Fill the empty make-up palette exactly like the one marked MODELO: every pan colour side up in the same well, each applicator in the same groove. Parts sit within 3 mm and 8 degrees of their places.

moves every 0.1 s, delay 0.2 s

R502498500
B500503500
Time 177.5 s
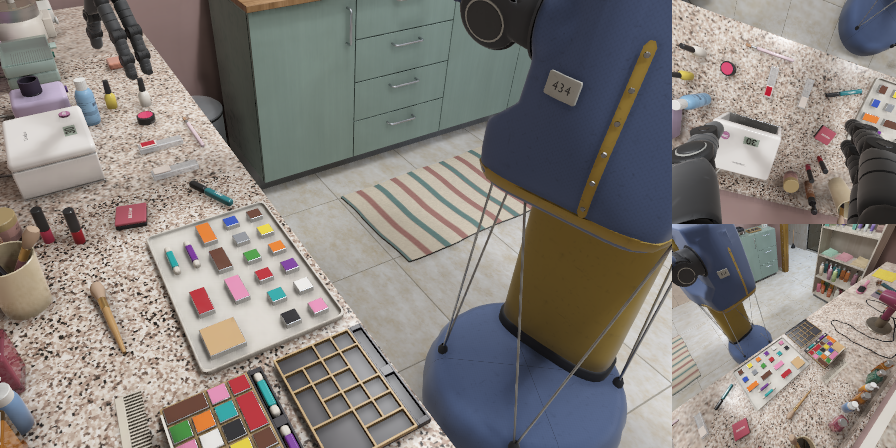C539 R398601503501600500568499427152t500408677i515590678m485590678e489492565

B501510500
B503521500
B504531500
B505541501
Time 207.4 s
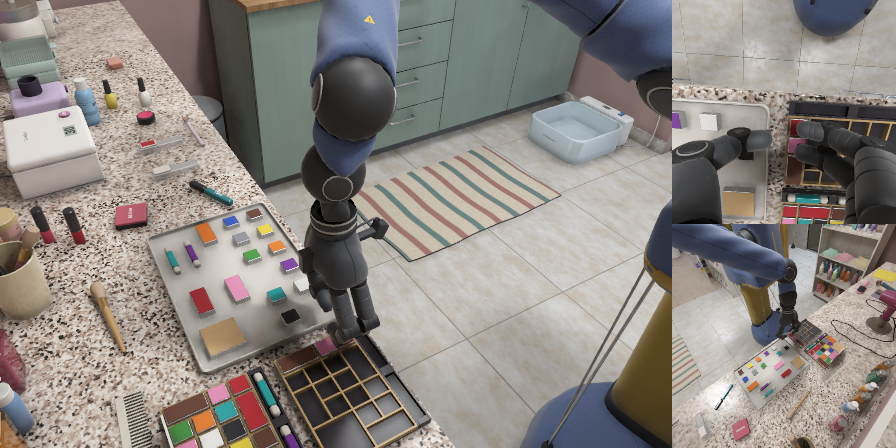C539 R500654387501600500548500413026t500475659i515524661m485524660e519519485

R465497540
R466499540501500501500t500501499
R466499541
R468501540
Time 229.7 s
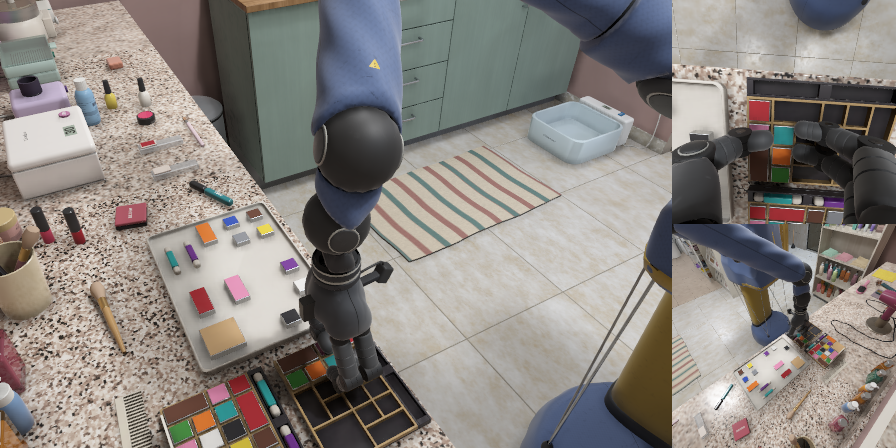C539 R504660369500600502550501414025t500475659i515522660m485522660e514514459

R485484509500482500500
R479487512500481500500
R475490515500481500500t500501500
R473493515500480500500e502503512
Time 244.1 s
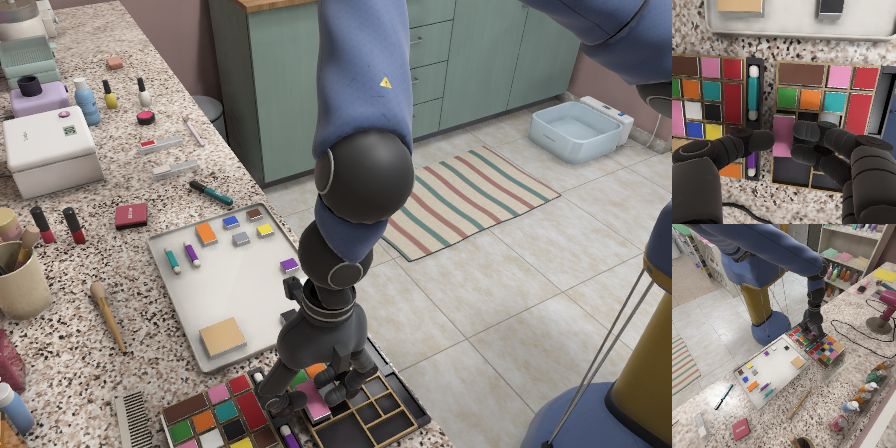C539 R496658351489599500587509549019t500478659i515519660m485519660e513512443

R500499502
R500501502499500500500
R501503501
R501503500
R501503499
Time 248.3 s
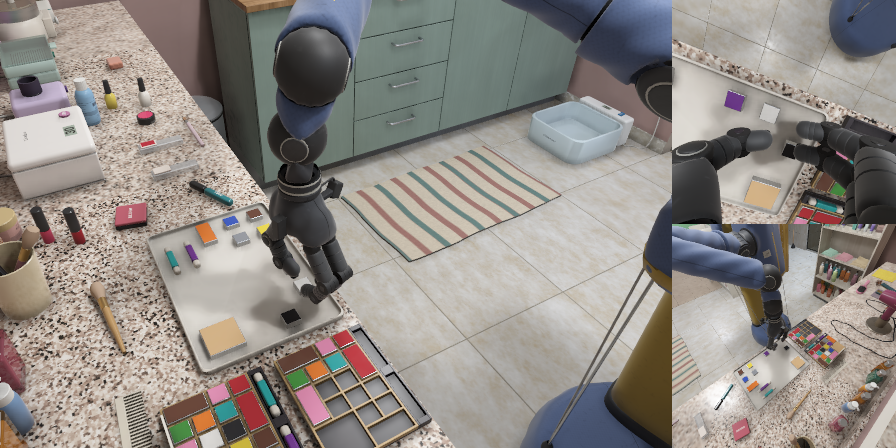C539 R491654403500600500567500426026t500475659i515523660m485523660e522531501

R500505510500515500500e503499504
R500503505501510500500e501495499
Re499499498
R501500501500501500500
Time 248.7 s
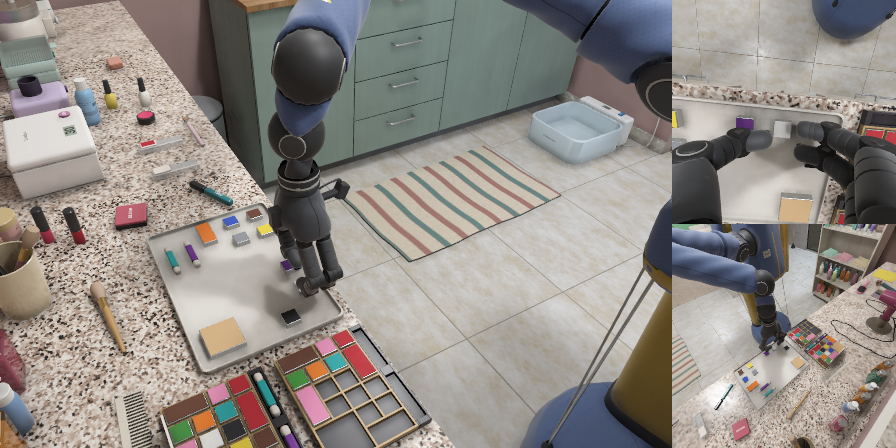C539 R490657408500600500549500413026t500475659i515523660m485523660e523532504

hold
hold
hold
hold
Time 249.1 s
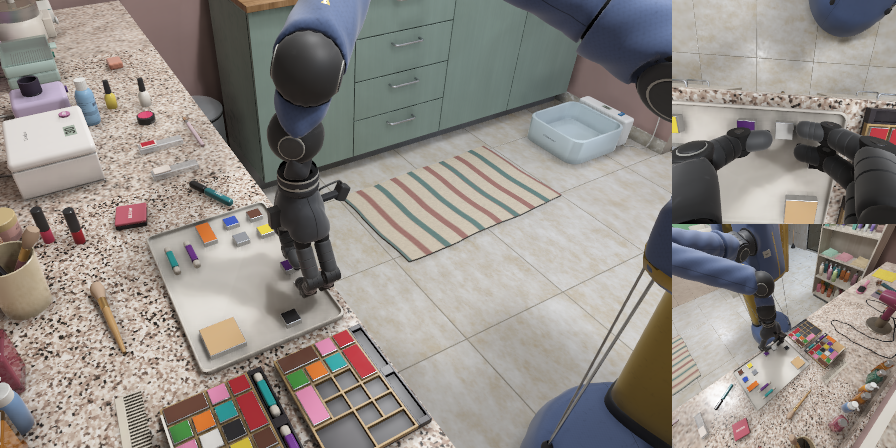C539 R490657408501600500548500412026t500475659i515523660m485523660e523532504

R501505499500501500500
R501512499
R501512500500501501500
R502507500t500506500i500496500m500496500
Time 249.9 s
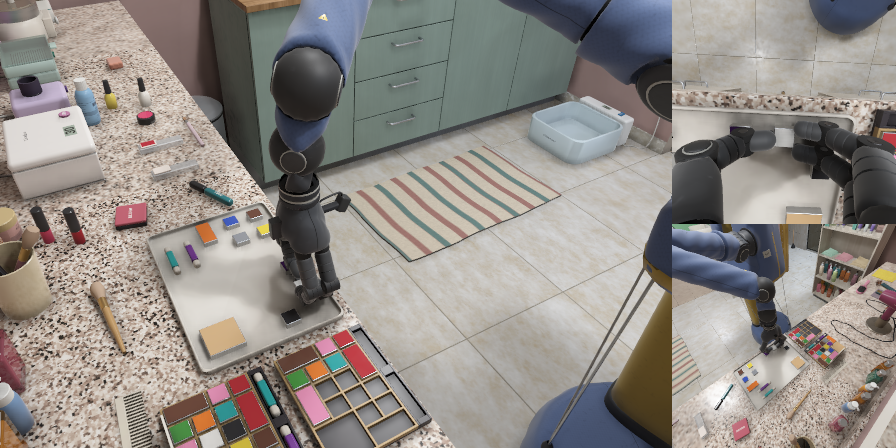C539 R490662408500600500547500412019t500479659i515520661m485520661e522533503

R501499500t500504497i500497498m500497498
Rt500506497i500496498m500496498
R502497500t500506497
R502490498t500507497i500495498m500495498
R503483493501500500500
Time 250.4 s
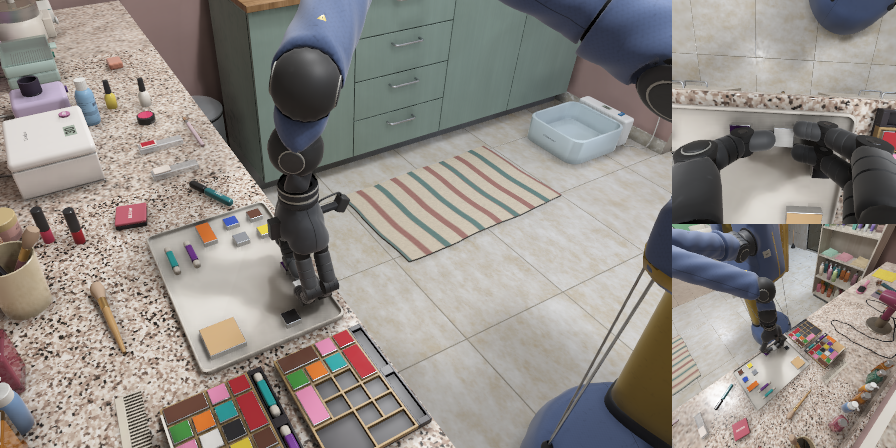C539 R490662408500600500547500412019t500479659i515520660m485520660e522533503

R505479482502500500500
R507479470503499499500
R509483457503499499500
R511489449503500499500
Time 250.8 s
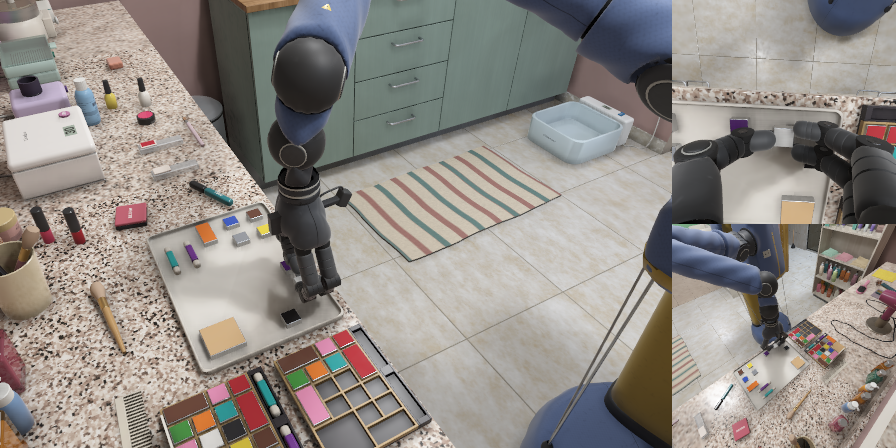C539 R491656403500600502547502412018t500479659i515520660m485520660e521525494

R512494446503500499500
R512497446503499499500
R512500449502499499500
R511503453502499499500
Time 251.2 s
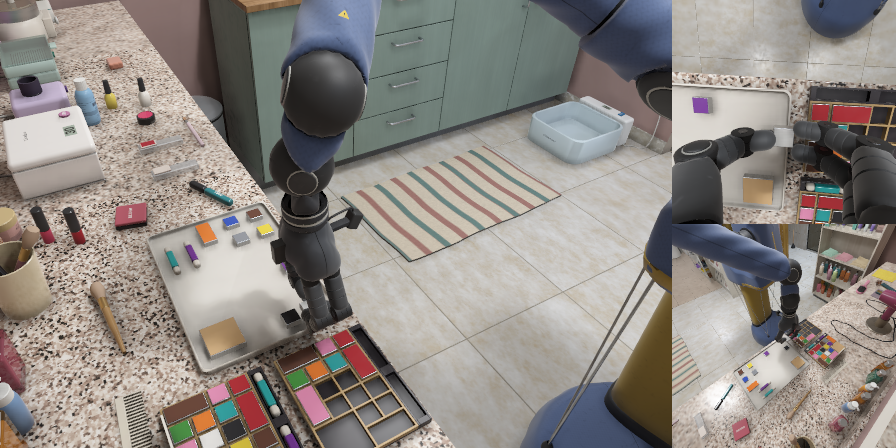C539 R496652382502600508548506412018t500479659i515520660m485520660e516513465

R509505461502500499500
R507507470502500499500
R505507481
R503506489500499500500
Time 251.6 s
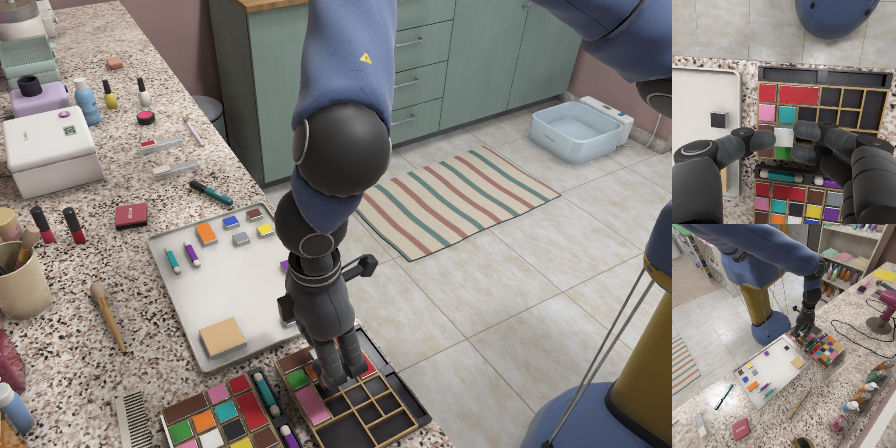C539 R500655363503599513549509413018t500479659i515520660m485520660e514511443

R502504495
hold
R501500499
hold
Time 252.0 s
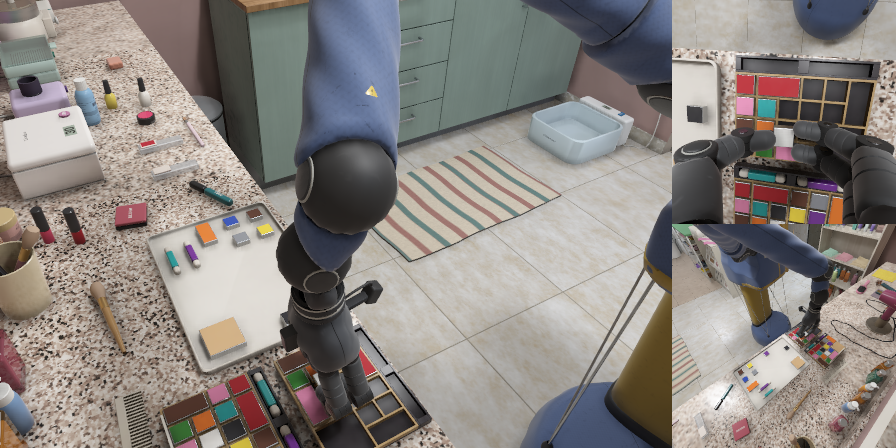C539 R501657359504599514550510414018t500479659i515520660m485520660e513512439

hold
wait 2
R502500500
R503502500501501499500
R503503501
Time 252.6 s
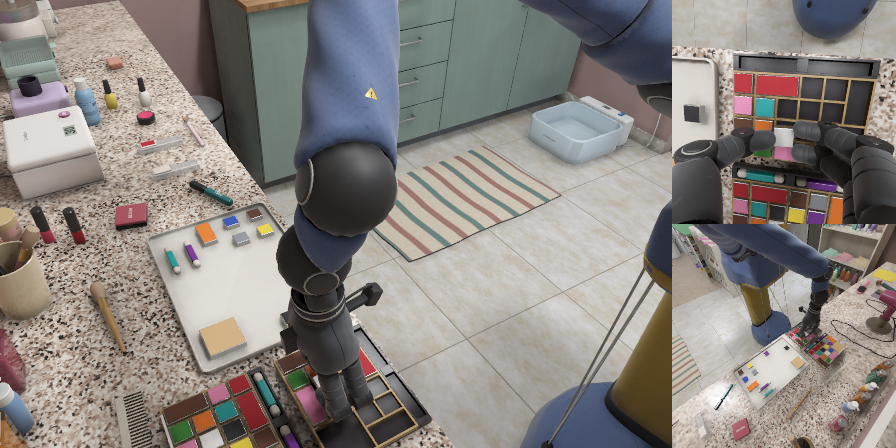C539 R501658358504599513550510414018t500479659i515520660m485520660e513512439

R502503500500500499500
R501503500
R501501498
R501499498499500501500e497507503
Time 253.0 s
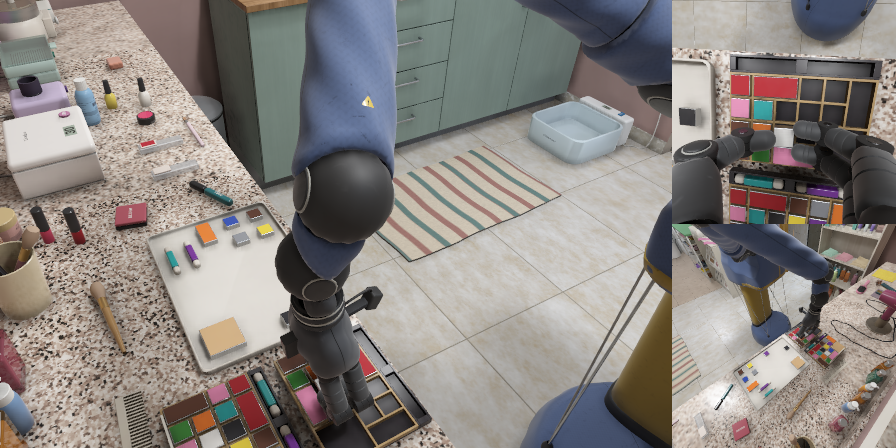C539 R501660359505599514549509414018t500479659i515520660m485520660e512513438

R501499500496500502500e496508516
R501500502493500502500
R501500502492500502500
R502500501493500502500
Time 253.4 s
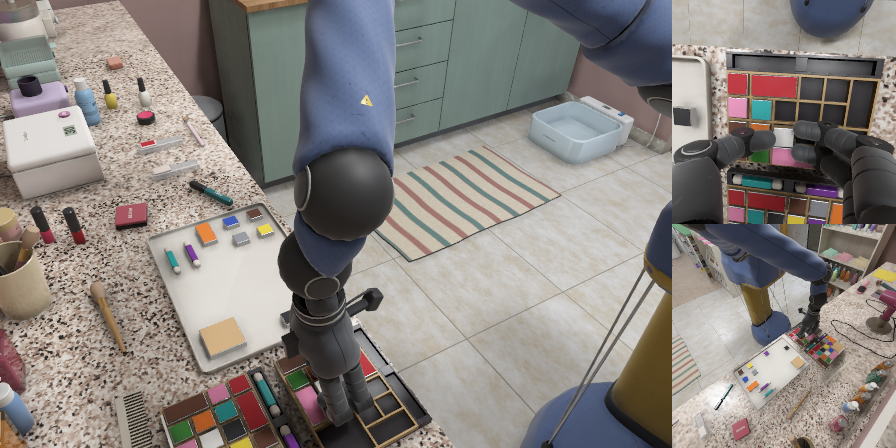C539 R501660358504600508549506413018t500479659i515520660m485520660e511515443

Rt500507496m500496499
hold
hold
hold
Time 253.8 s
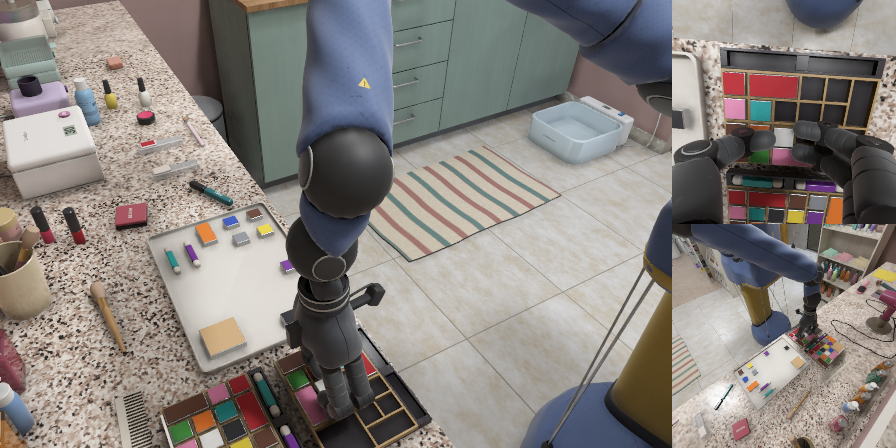C539 R501661358502600502549501413018t500479659i515520660m485520660e511517449

R501499500t500504498i500497499m500497500
Rt500501500i500499500m500499500
Rt500498500i500501500m500501500
R501497501t500497500i500503500m500503500
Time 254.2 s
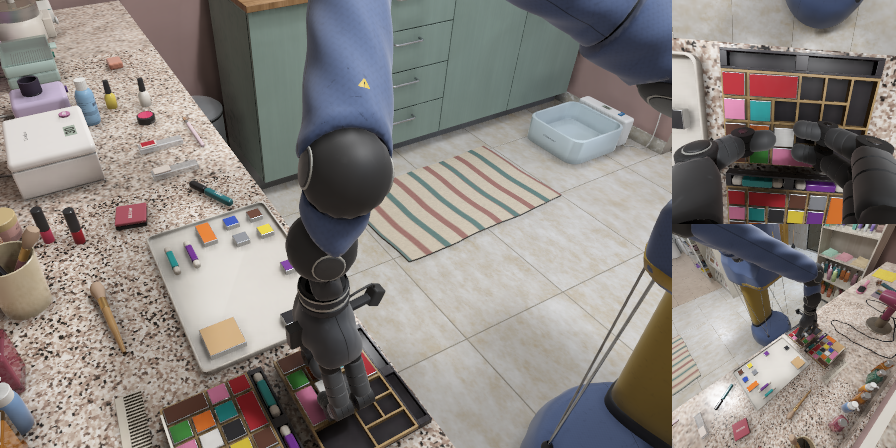C539 R501661358502600502549501413018t500479659i515520661m485520661e511517449

R500491503t500496500i500504500m500504500
R499484506
R495480515
R490481526m500500499
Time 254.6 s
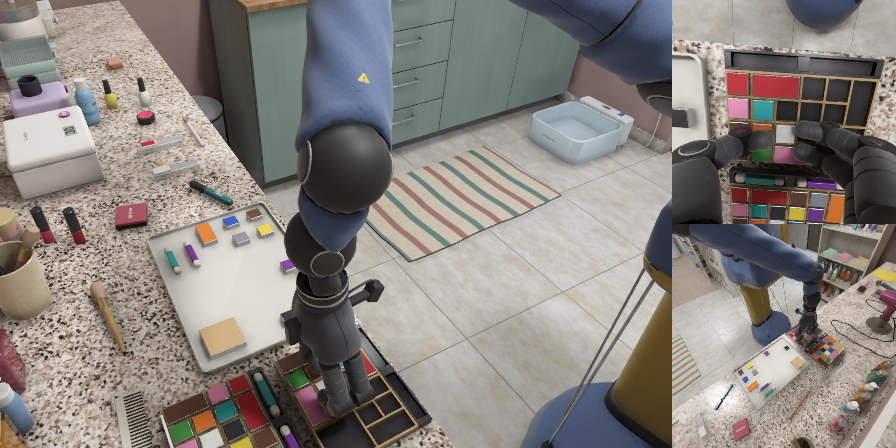C539 R500658360502600502549501413025t500475659i515523661m485523661e512515452

R485487536499501501500i500500499
R482493543
R482498544e505514543
R484501539
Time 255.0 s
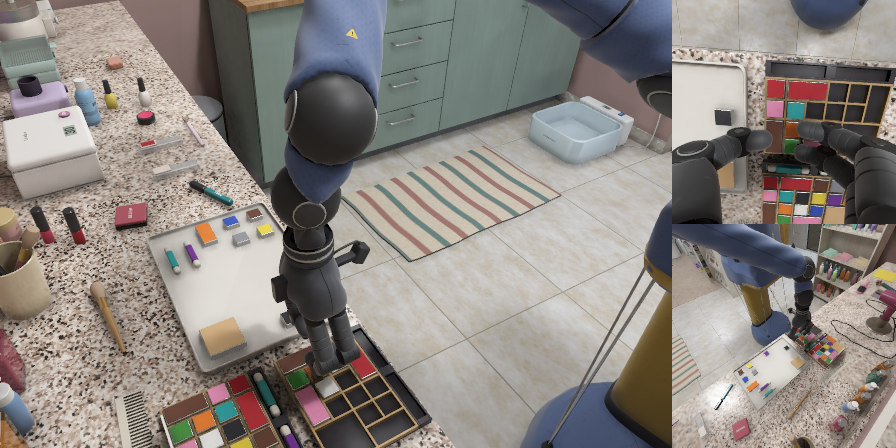C539 R494653374501600501548500413026t500475659i515524660m485523660e515516469

R487505532
R490507525500500501500
R494508516
R497507509
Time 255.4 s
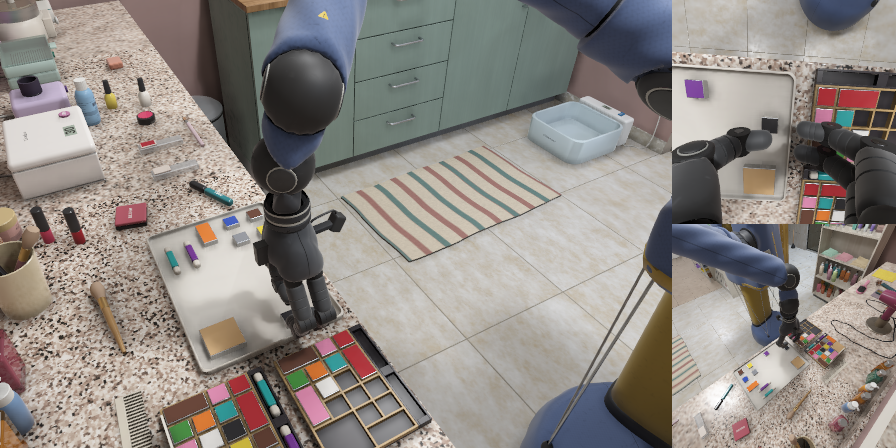C539 R488655388501600500548499413026t500475659i515524660m485523660e517521482

R499503503
R501500501
hold
hold
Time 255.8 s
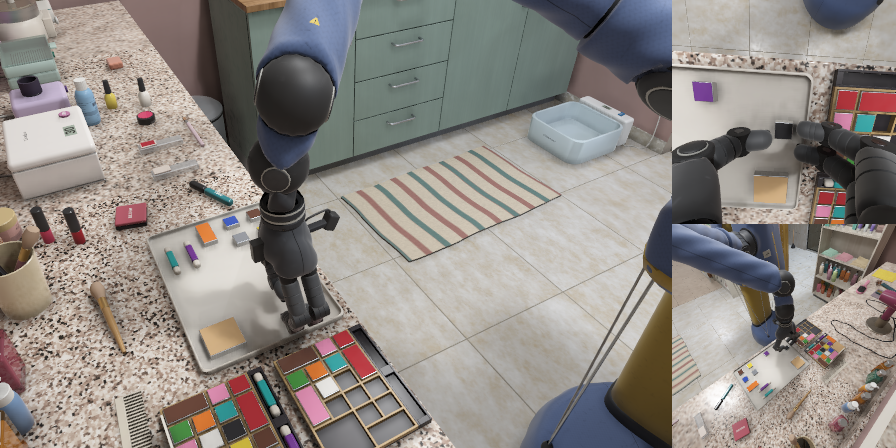C539 R486657391501600500548500413026t500475659i515524660m485523660e517523484

R501499500
hold
hold
hold
R501505499
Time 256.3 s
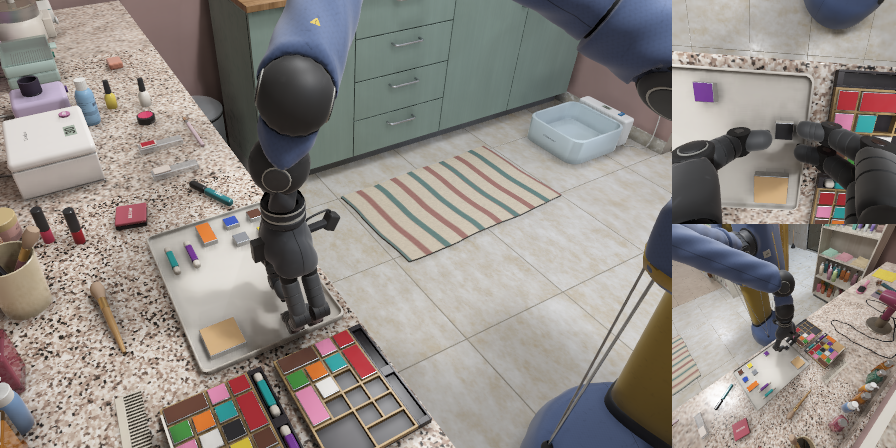C539 R486657391501600500548500412026t500475659i515524660m485523660e517523484

R500512499500501501500
R501512500
R502506501t500505499i500496500m500496500
R501501500i500495500m500495500
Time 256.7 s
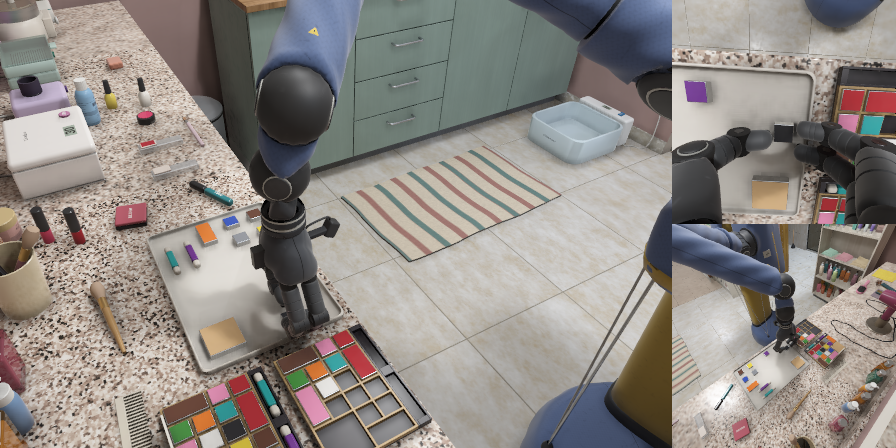C539 R486662390500600500548500412026t500475659i515524660m485523660e516524483

Rt500505499
Rt500503500i500495500m500495500
Rt500499500i500499500m500499500
Rt500502498i500498498m500498498
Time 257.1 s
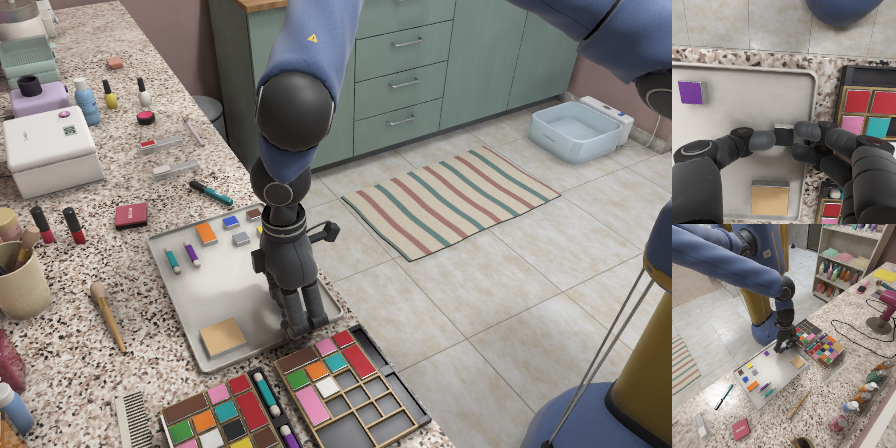C539 R486662390500600500548500412019t500478659i515519661m485519661e516525483

Rt500504497i500497498m500496498
R501497500t500505497i500496498m500496498
R502491498t500506497i500495498m500495498
R504483495501500499500
R510478487503500499500
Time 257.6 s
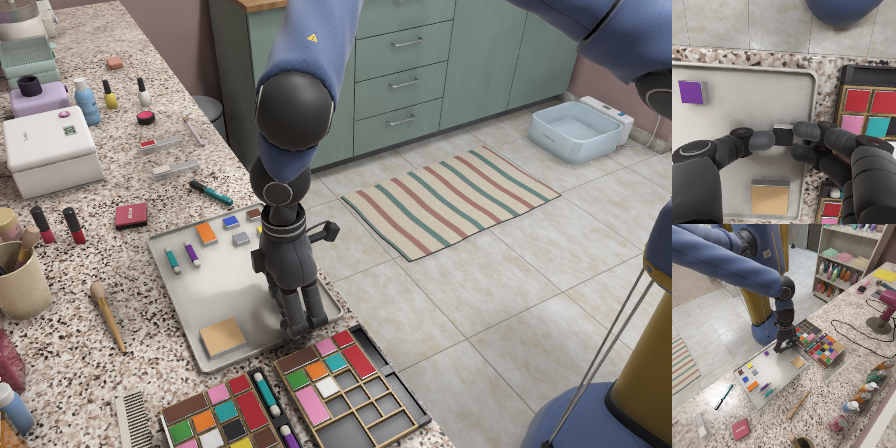C539 R486661390500600500548500412019t500478659i515519660m485519660e516524483

R518478478504499499500
R525483468504499499500e496484463
R530490462504500499500e494487457
R530497461503500499500
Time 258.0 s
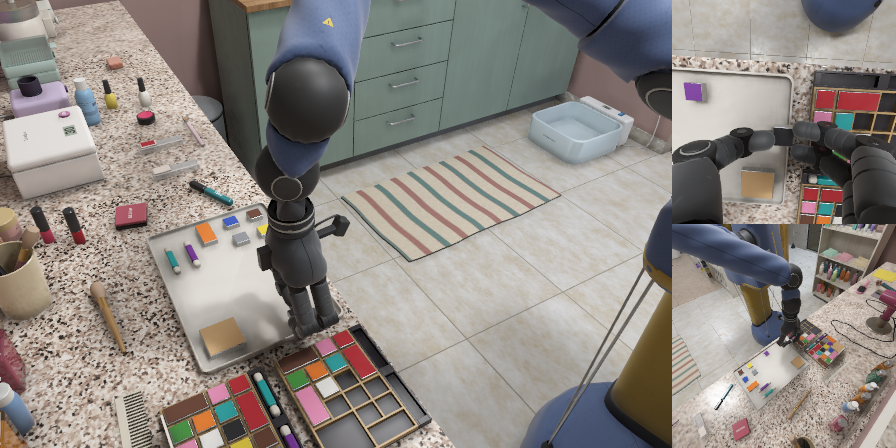C539 R493653382501600505548504413019t500478659i515519660m485519660e516516472

R528501463503500499500
R524505469503500499500
R519507476503499498500
R512507485502499498500
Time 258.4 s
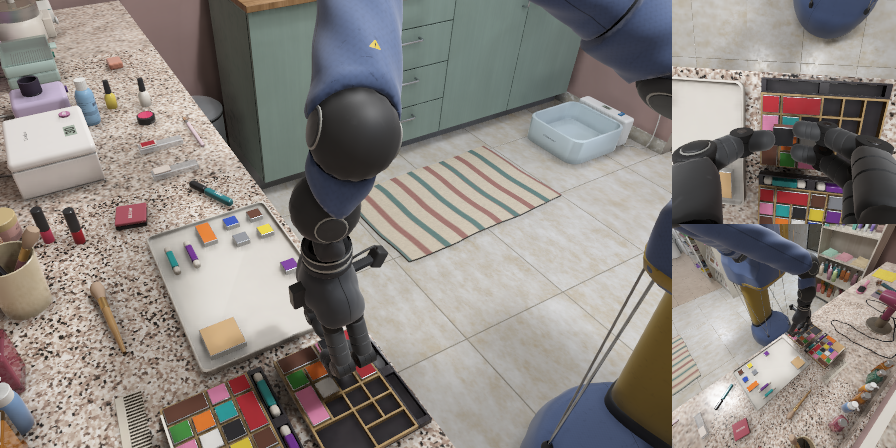C539 R504654367502599511548508413019t500478659i515519660m485519660e514511451

R507507492501500499500
R504504497
R502501499
R501499499
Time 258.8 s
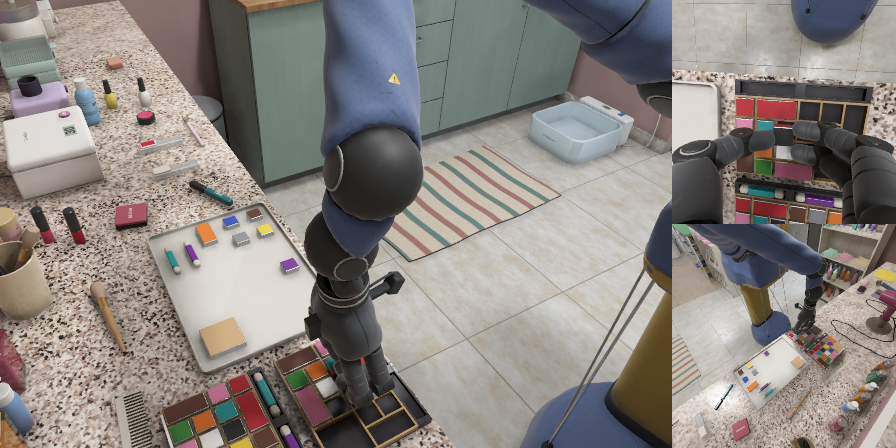C539 R508657362504599513549510413019t500478659i515519660m485519660e513512443

R501499499
hold
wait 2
R502500500
R502502501
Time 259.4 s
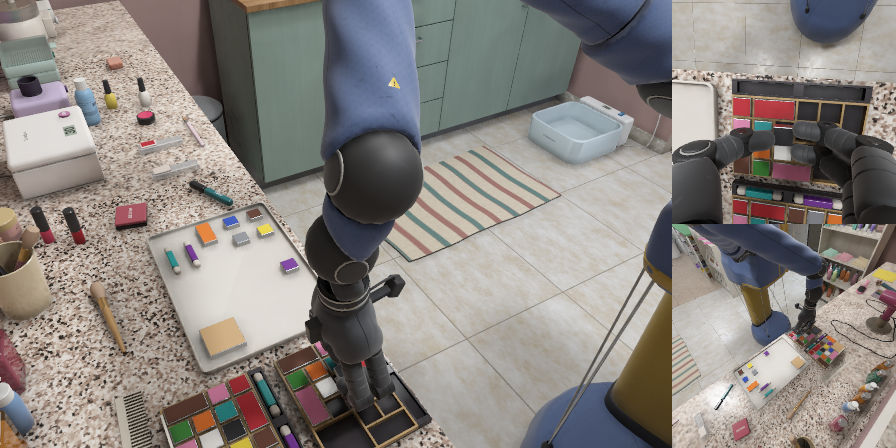C539 R507657362504599513549509413019t500478659i515519660m485519660e513512443

R502504501501499500500
R501504500
R501502499
R501500498
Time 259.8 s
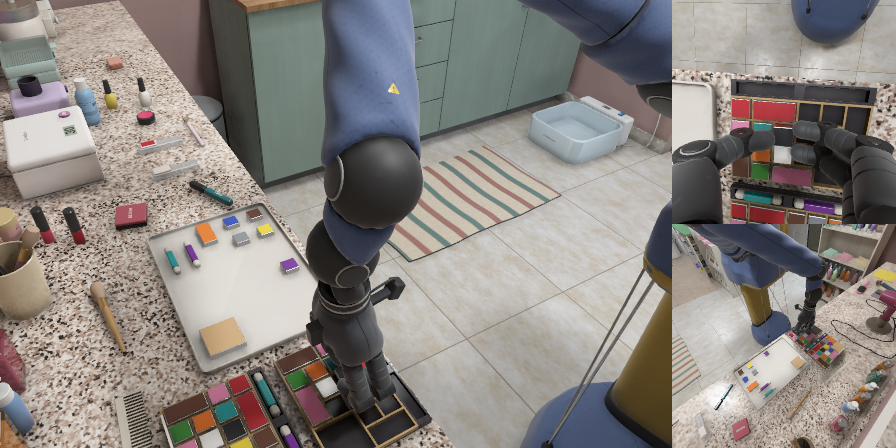C539 R508660362504599514550510414019t500478659i515519660m485519660e513513442

R501500498498500501500
R501501500495500502500
R501501502493500502500
R502501502492500502500
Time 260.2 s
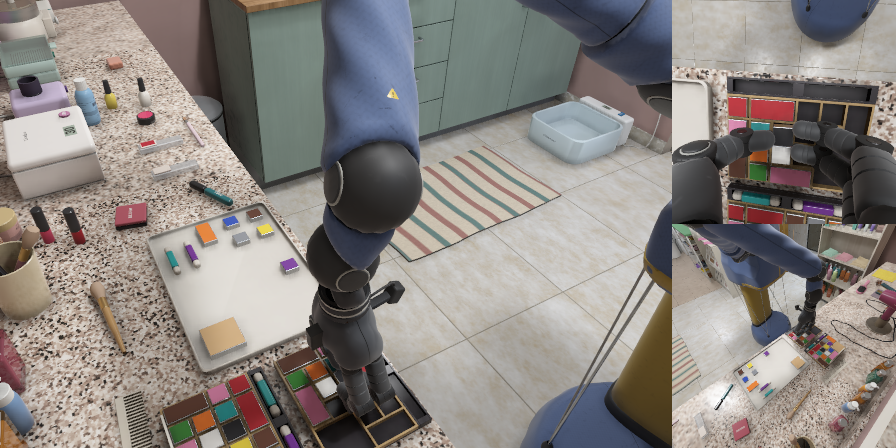C539 R507660362503599511549508413019t500478659i515519660m485519660e512514444

R502500501493500502500
hold
hold
hold
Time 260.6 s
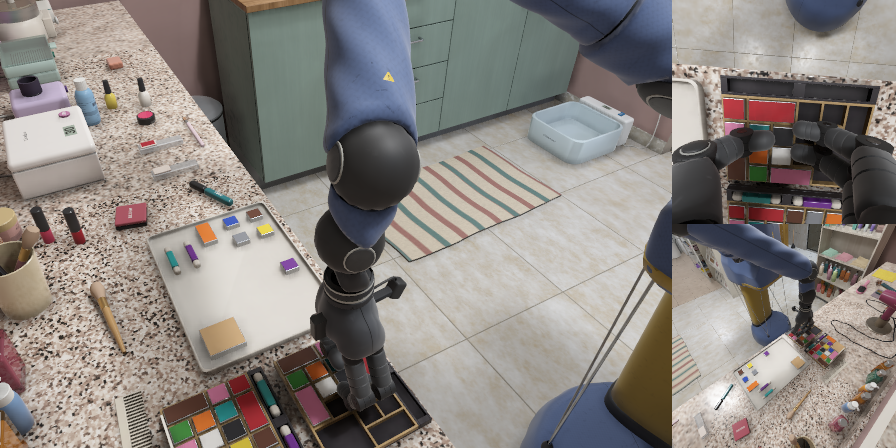C539 R508661362500600502549501413019t500478659i515519660m485519660e512516453

hold
R501499500t500504498i500497499m500497499
Rt500501500i500499500m500499500
Rt500498500i500501500m500501500
R501496501t500497500i500503500m500503500
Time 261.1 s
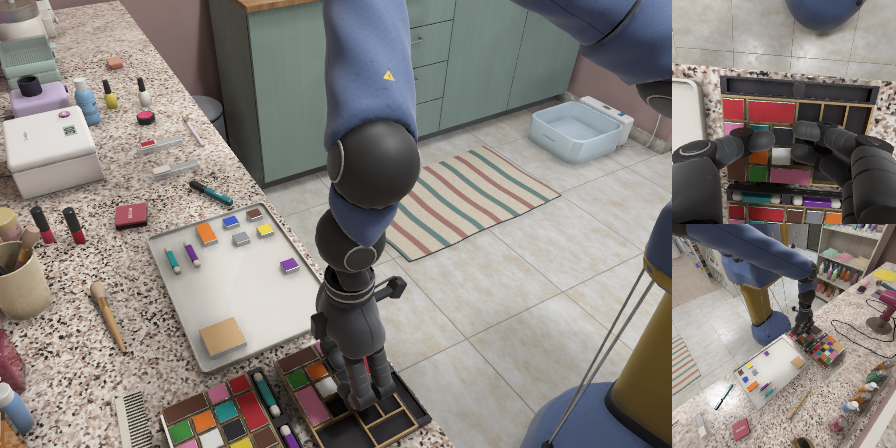C539 R508661362500600502549501413019t500478659i515519660m485519660e512516453

R500490503t500496500i500504500m500504500
R498484506t500498500
R493482515e503502523
R486482525e504504533
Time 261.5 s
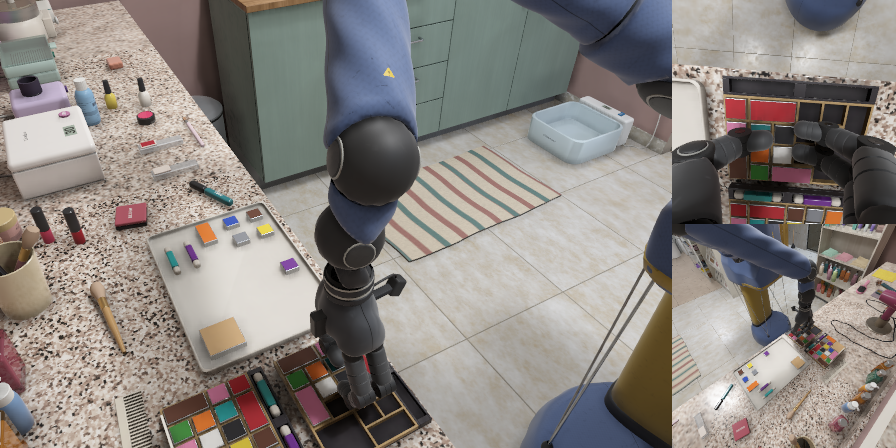C539 R507659363500600502549501413025t500475659i515522660m485522660e513515456

R480487534t500501500
R476491540
R475495544
R474497545
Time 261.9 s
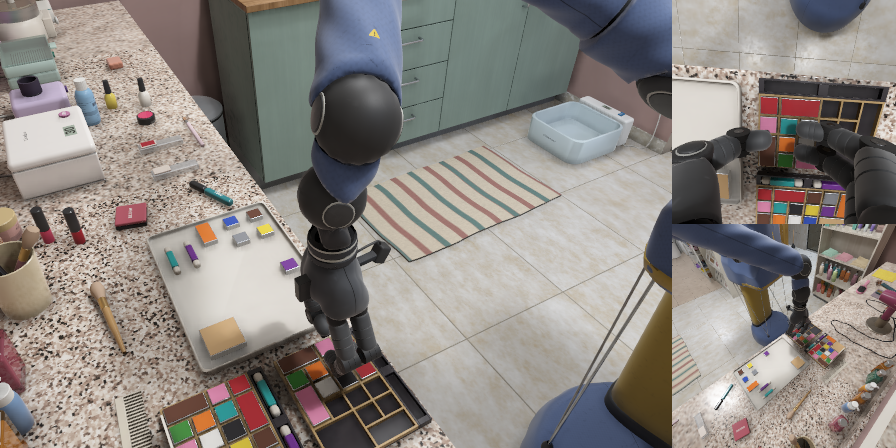C539 R500653374501600501549501413026t500475659i515523660m485523660e516517472

R475498544500501501500
R475498543e508519538
R475498544e508520535
R474499544e508518532
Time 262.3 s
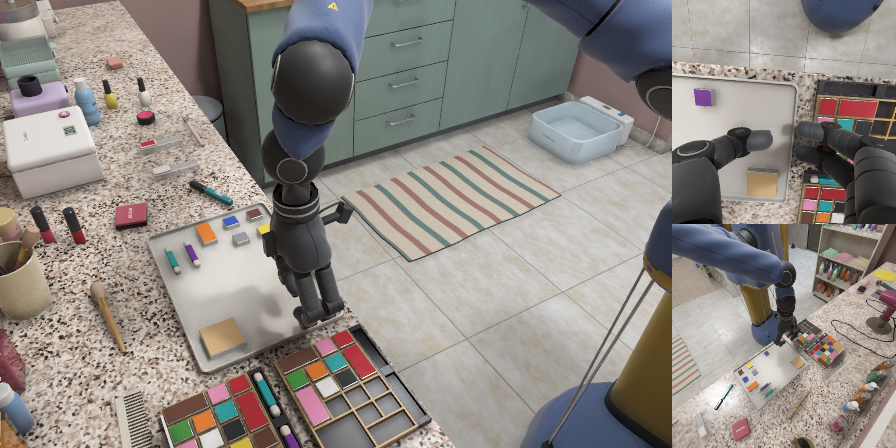C539 R488652393501600500549500413025t500475659i515523660m485523660e520523491

R474498544e508518529
R474498544e511508525
R474498545e512499518
R474497545e511501517
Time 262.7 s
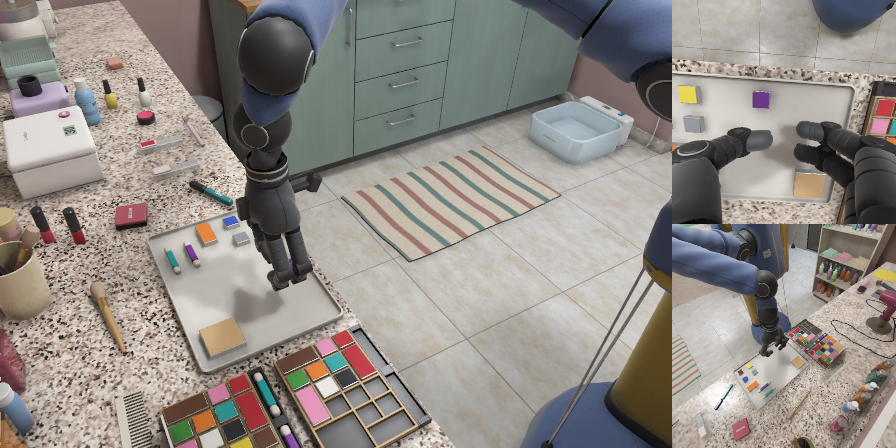C539 R477652412501600500549499413025t500475659i515523660m485523660e524530505

R474498544e510499514
R474499544e510493509
R475499542e507496507
R478501538e504505509
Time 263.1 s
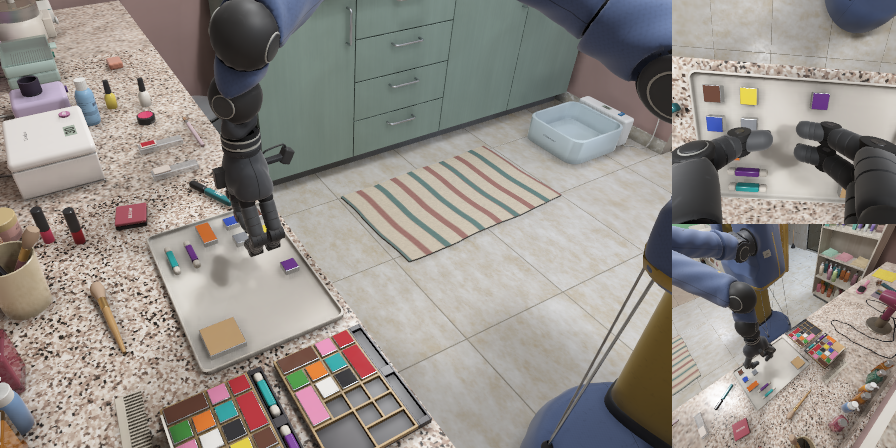C539 R465653431501600500549499413025t500475659i515523660m485523660e530529512

R483505531e501508507
R487507524
R491506516
R496505509500501500500
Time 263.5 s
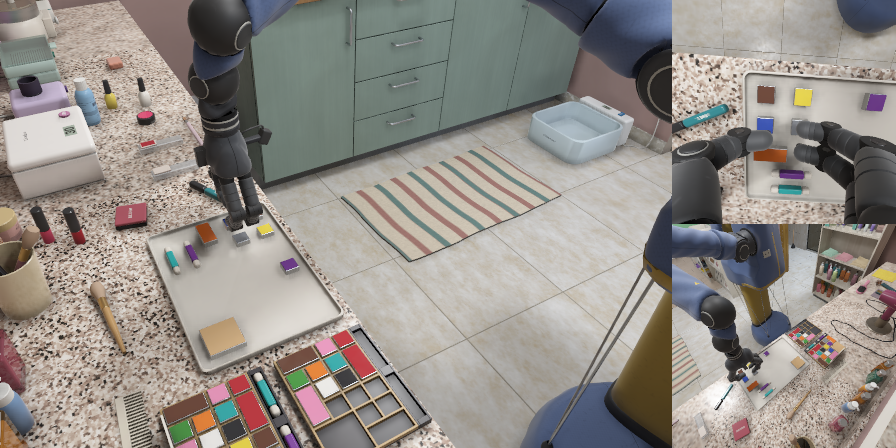C539 R456655446501600500549500413025t500475659i515523660m485523660e532531516

R499503504
hold
hold
hold
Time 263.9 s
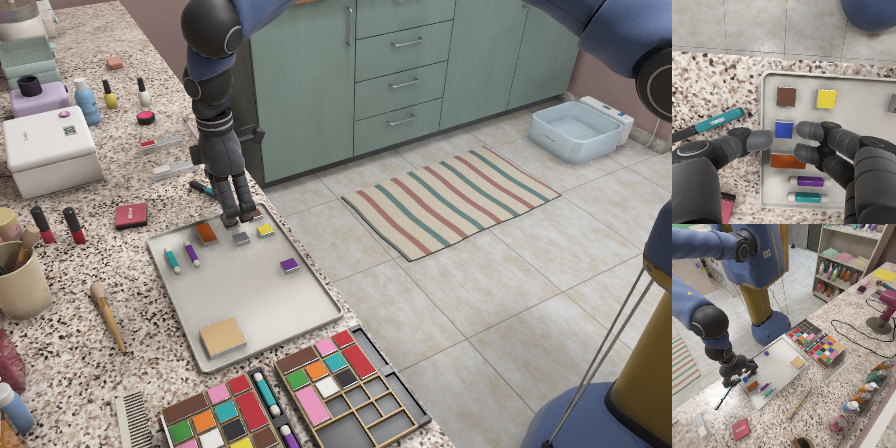C539 R453657450501600500548499412025t500475659i515523660m485523660e532532517

hold
R502506499
R502513499
R501512500
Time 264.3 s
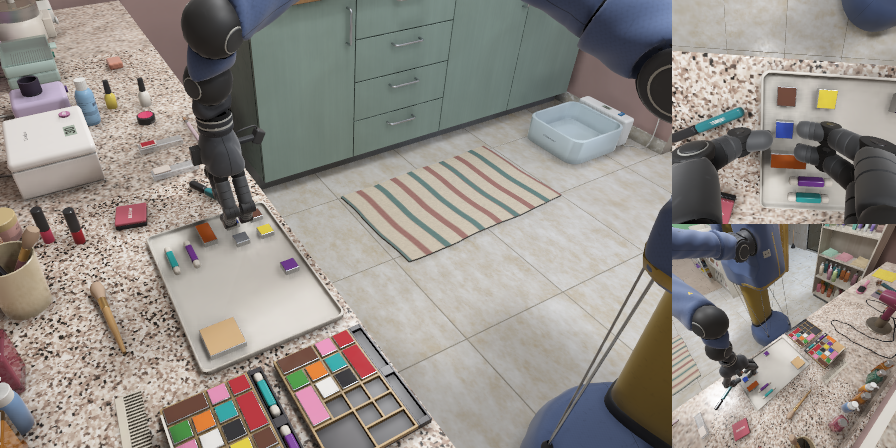C539 R453657449501600500548500412025t500475659i515523660m485523660e531533516

R501506501t500504500i500496500m500495500
R502501500t500505500i500495500
R501498499500499501500i500495500m500495500
Rt500499500i500495500m500499500
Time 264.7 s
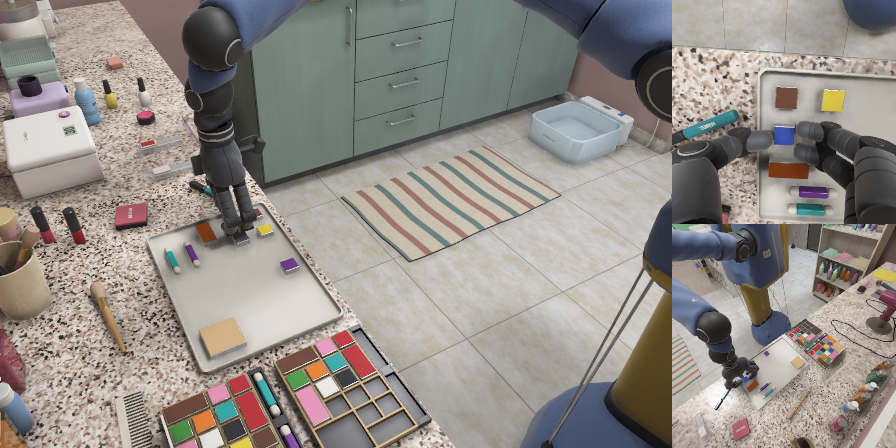C539 R454662449501600500548500412021t500477659i515521660m485521660e530535516

Rt500500499i500499499m500498499
Rt500503497i500498498m500497498
Rt500506496i500497497m500495497
R502497500
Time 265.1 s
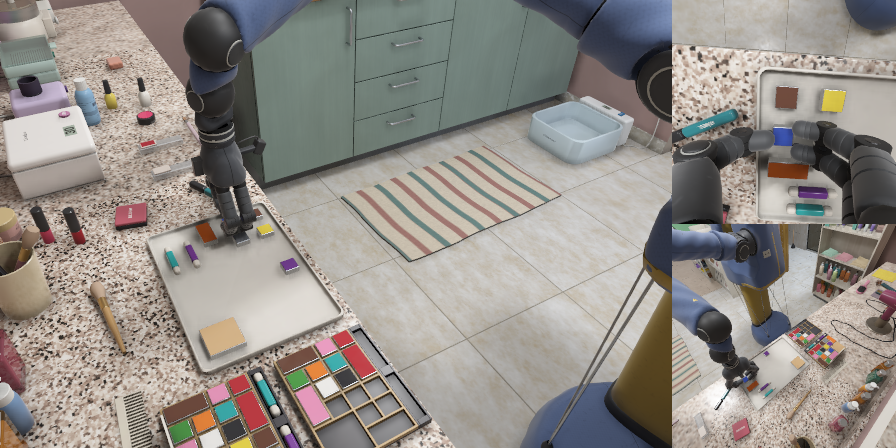C539 R453662449500600500549500413019t500477659i515519660m485519660e530535516

R503490498t500507497i500495498m500494498
R504483494501500500500
R509479484
R516479473502500499500
